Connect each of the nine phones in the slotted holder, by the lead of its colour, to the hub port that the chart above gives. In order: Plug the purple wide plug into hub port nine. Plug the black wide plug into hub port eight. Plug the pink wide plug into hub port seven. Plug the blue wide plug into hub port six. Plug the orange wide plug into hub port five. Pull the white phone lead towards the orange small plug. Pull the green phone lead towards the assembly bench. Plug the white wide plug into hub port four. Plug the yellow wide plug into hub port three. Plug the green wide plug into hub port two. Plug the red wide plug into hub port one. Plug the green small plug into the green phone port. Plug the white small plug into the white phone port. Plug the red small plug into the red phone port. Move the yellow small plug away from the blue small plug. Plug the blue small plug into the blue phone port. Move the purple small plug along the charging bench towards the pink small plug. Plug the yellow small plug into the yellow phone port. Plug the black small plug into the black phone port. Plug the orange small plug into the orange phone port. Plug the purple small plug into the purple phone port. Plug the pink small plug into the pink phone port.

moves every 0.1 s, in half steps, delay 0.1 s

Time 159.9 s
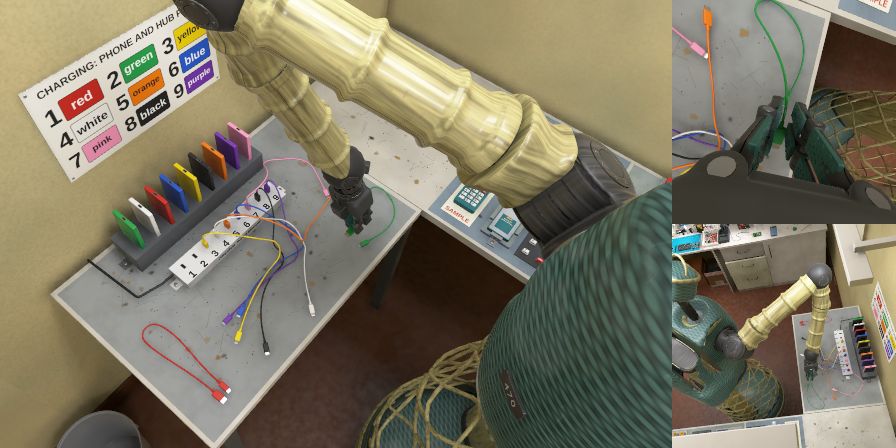C558 R530749409530595511571486431015e477581383

R457452444509506463500
R453458440511508461500e522464506
R446462433513508463500
R444468431515508463500
R440474430519508466500
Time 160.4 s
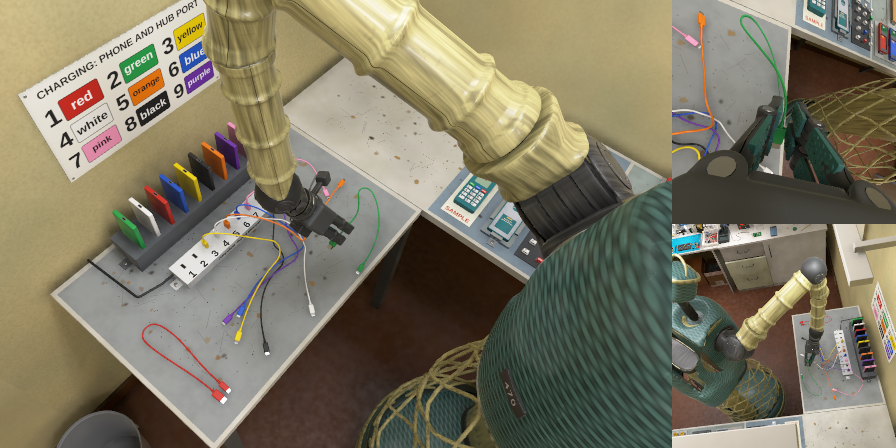C558 R516738393560578518559472424015e480572379

R436480430521506468500
R430488434525504470500
R425496437529500472500
R421502443534494477500
R418508453536490479500
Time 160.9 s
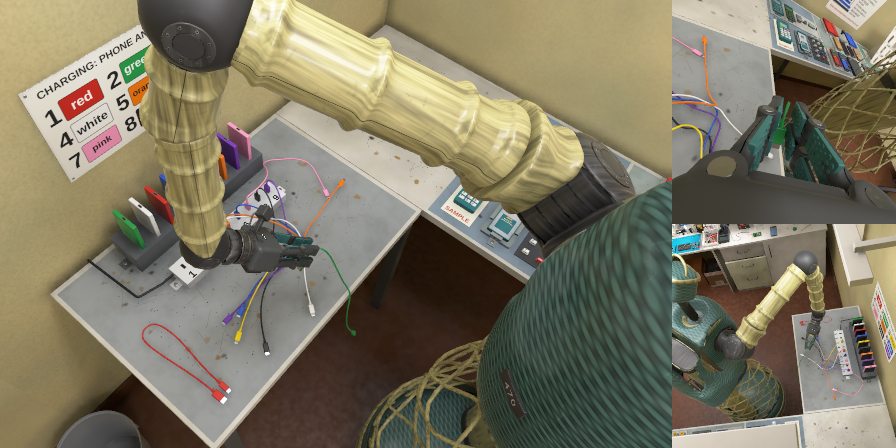C558 R497735376578553534551477417015e471585353

R413514464538484481500
R408520478538478483500e480598388
R404526492537474485500e485608400
R403528505535470485500e487618415
R402530521531470485500
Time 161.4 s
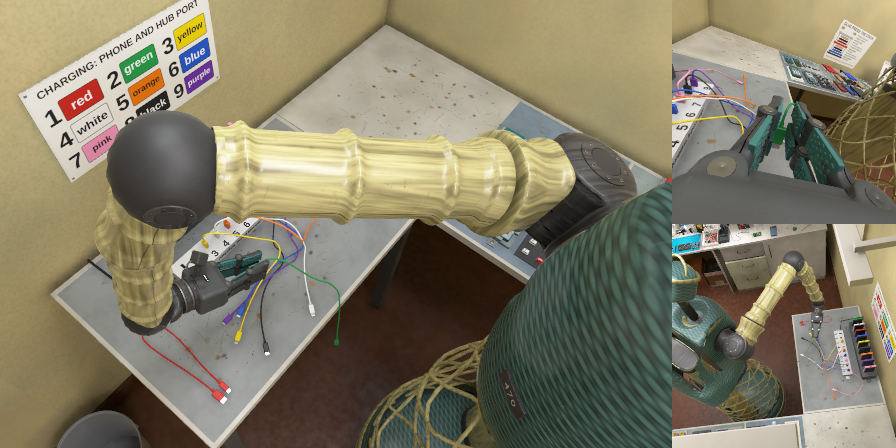C558 R471740372574524563565495424015e465611325

R401532535527472486500
R401534548521476490500
R405536554515480491500
R411540558511486493500
R416544561
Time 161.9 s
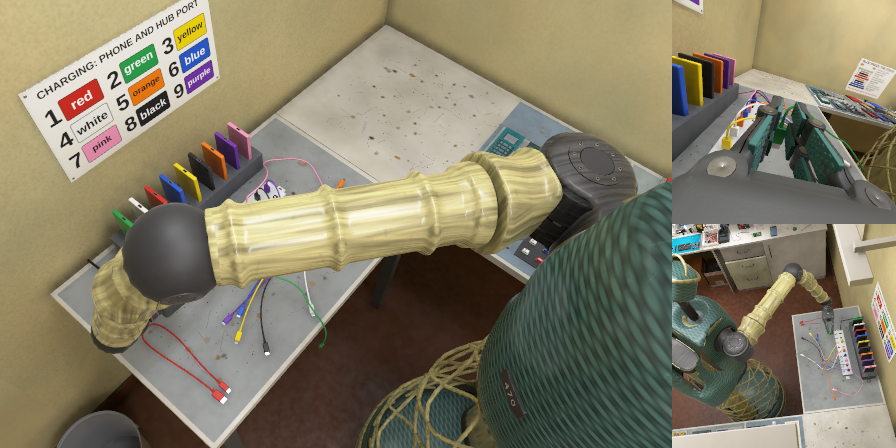C558 R445749384563505578578500437015e463639323

R431546556
R450544544500496500500
R471536528
R489524513
R497512506
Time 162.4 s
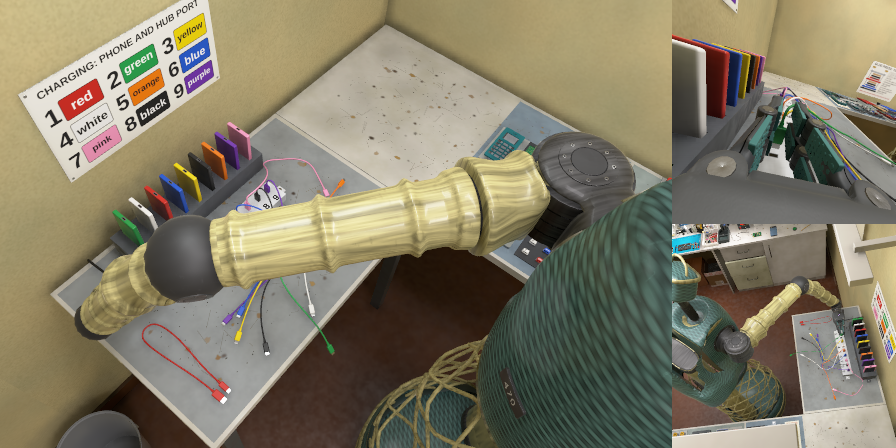C558 R433759394561503579579501439015e463657331

hold
hold
hold
hold
hold
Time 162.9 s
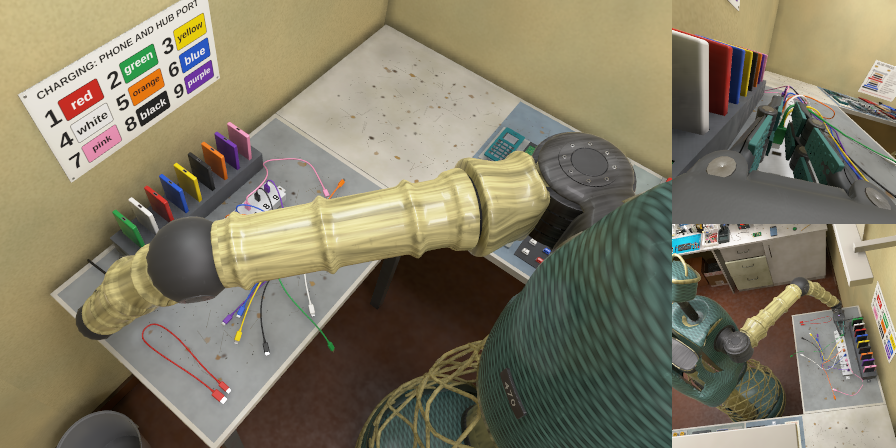C558 R433760394561504579579501439015e463657331

hold
hold
hold
hold
R504506496500502500507
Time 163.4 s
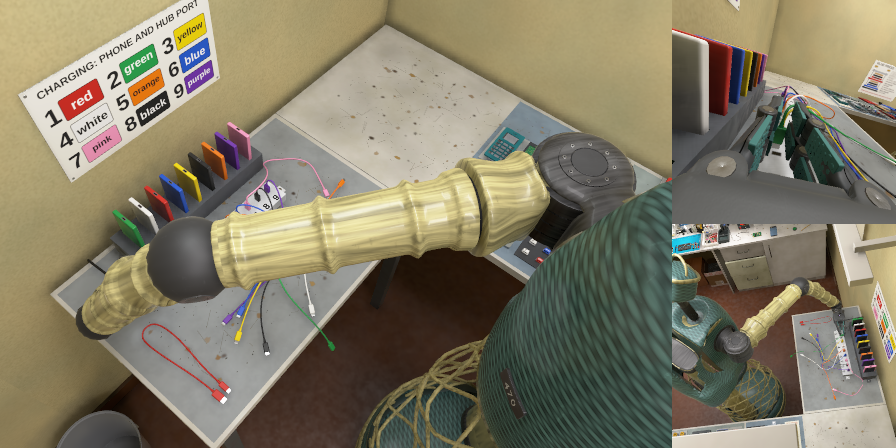C558 R433760394561504579579501439015e463657331

R507512493500504498500
R504512496
R502508500
R504504502
R504504502
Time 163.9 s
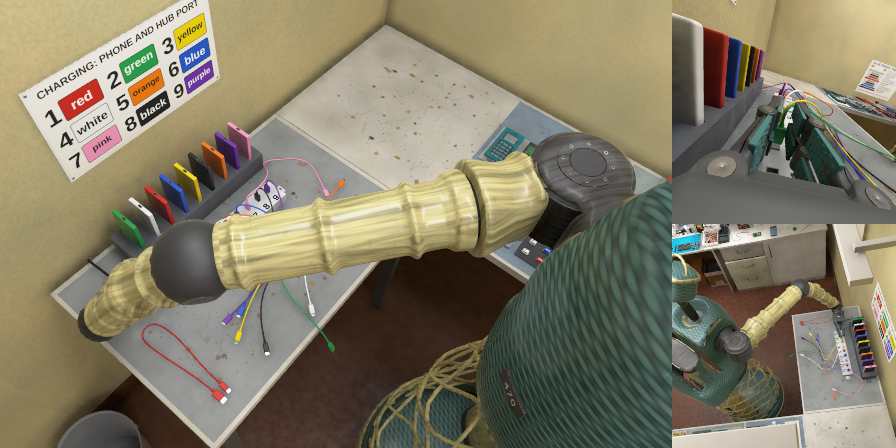C558 R434762394563503578578500437015e463660332

R502506502
R502506500
R498502496496500504500
R495500492493500505500
R493498489492500505500
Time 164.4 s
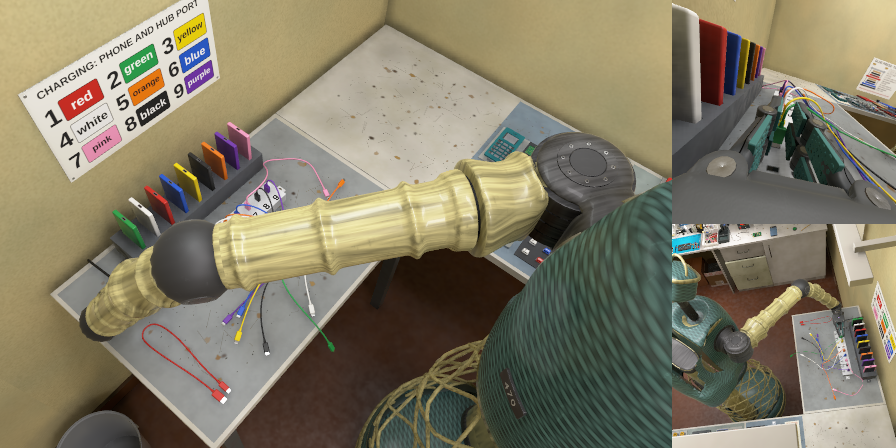C558 R435763394563506578578500437016e463659332

R493498489492498505500
R493500489
R495500492498500504500
hold
hold
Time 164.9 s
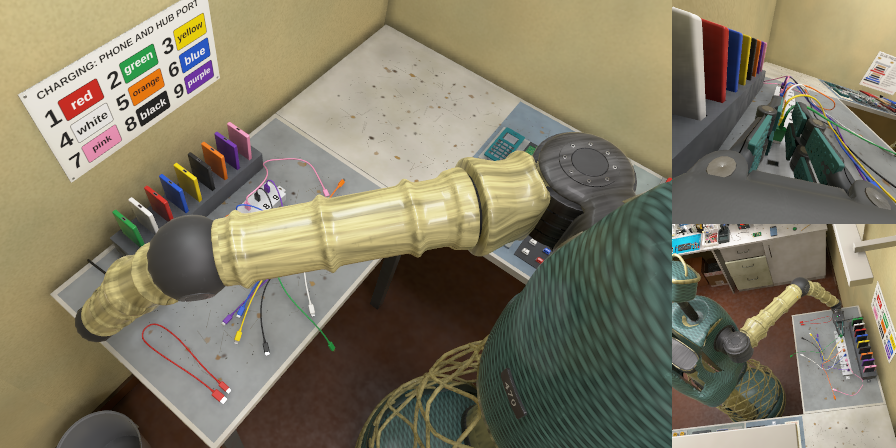C558 R434763392562510578578500438015e463657332

R498500498498500502490
hold
R500500500
R498500498500500500500
R498500498
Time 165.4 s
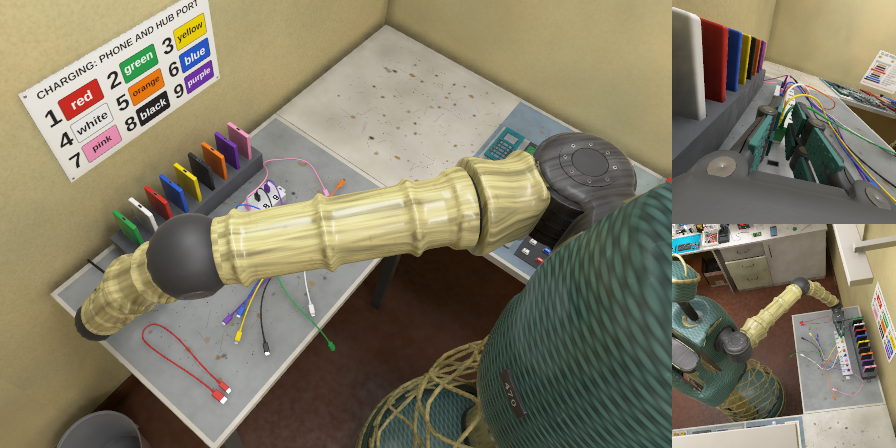C558 R434763393562510578578500437015e463657332

hold
R500504498
R500512498
R498520498
R500528500
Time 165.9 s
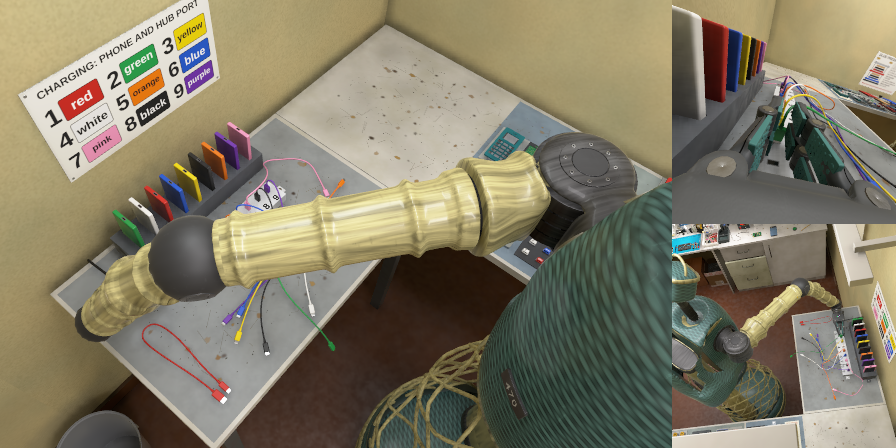C558 R434763392562508578578500437015e463659332

R500532500
hold
R502520502
R504512504
R502508502
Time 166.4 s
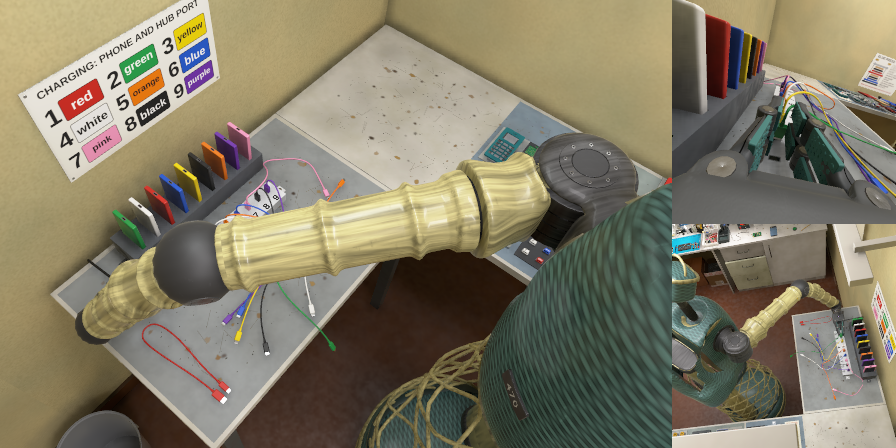C558 R433765392562508578578500437015e463660332

R502508502
hold
hold
hold
R502500500
R500490500
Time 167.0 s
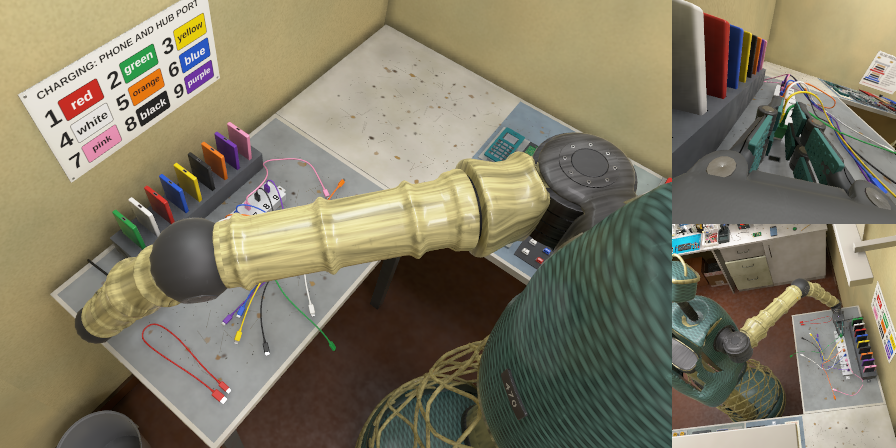C558 R433765392562509578578500437015e463658332

R496482500
R494480501e497484508
R496488502
R498496500
hold
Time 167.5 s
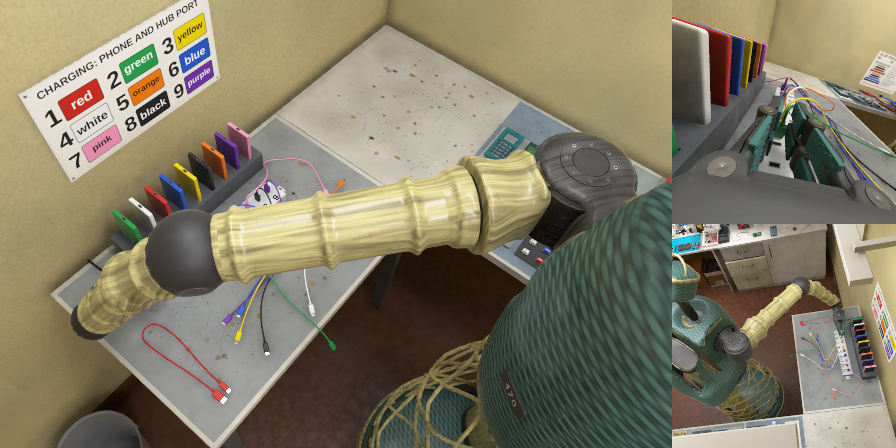C558 R432761392562510577578500437015e462655333

hold
R502498500
hold
hold
hold
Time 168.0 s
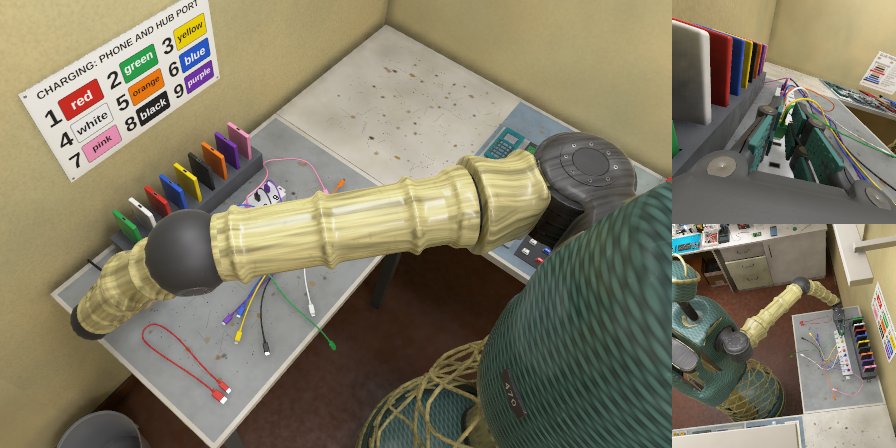C558 R432761392562510578578500437015e462655333

R502504496500500500507
R505508494
R504508496
R502506500
R502506502
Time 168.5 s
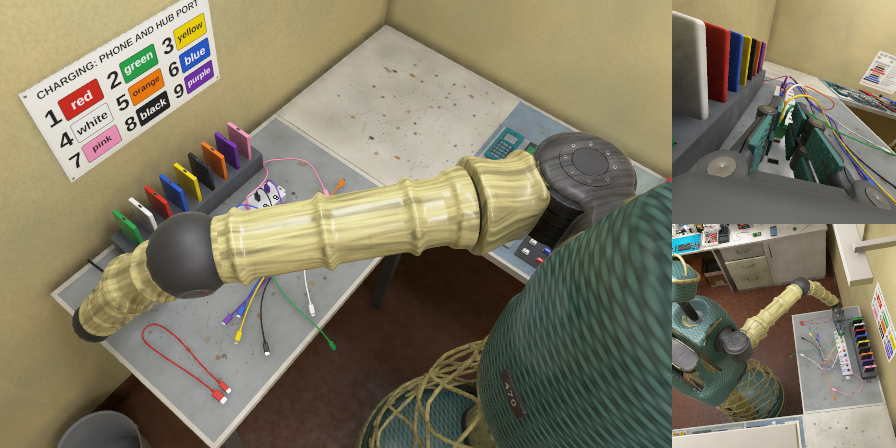C558 R433763392562510578578500437015e462656333

R504506502
R504506500
R502506500
R504504504
R505502507
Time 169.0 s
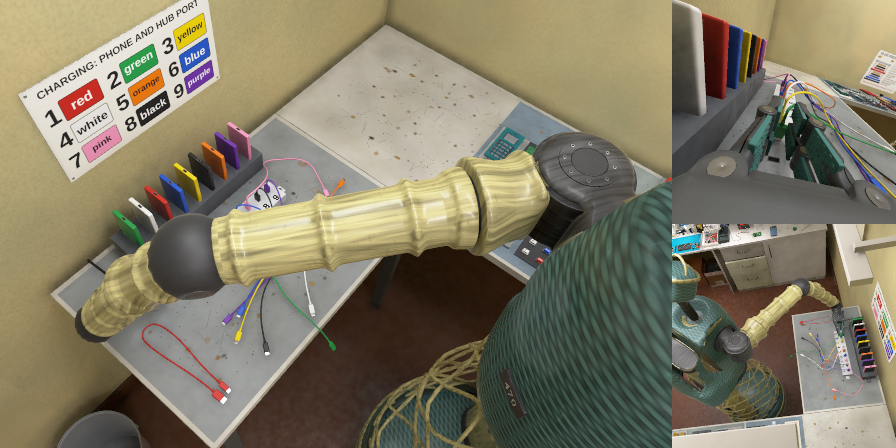C558 R434764392562510578578500437015e463658333

R507502509
R507502509
R507502509
hold
hold
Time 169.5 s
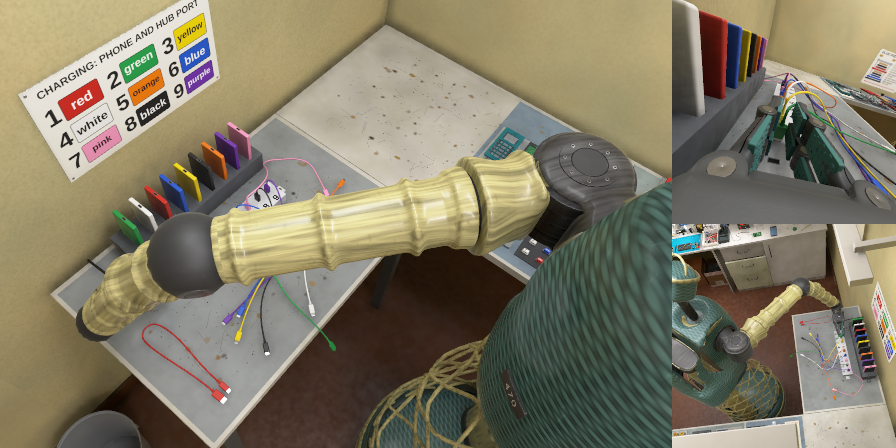C558 R434765393562511578578500438015e462657333

hold
hold
hold
hold
R502502502502500500490
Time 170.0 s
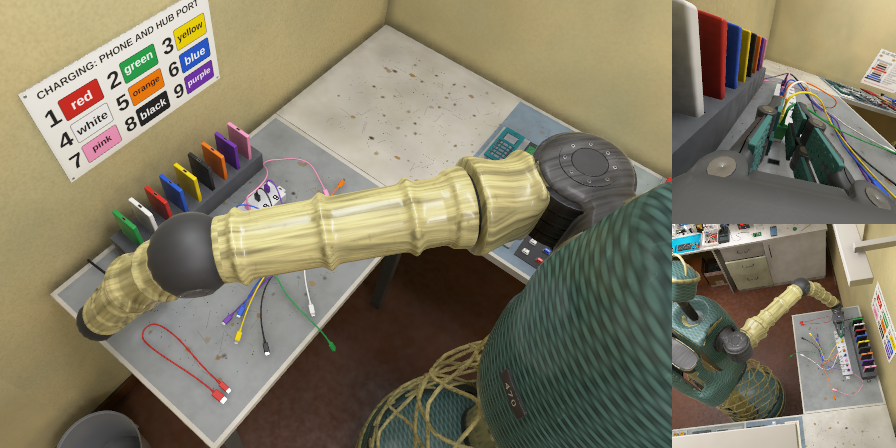C558 R434765393562511578578500437015e462657333

hold
R500502500
hold
R500508500
R500516500
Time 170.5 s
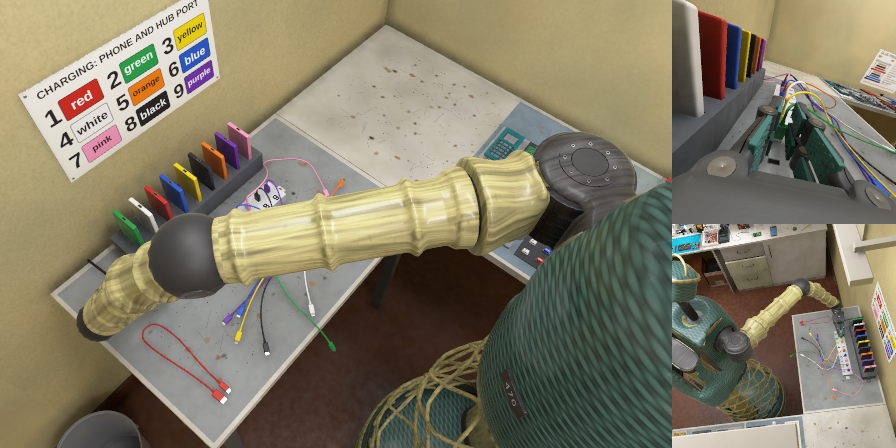C558 R434765393562510578578500437015e463658333

R500524500
R500528500
R500524500
hold
R500514500
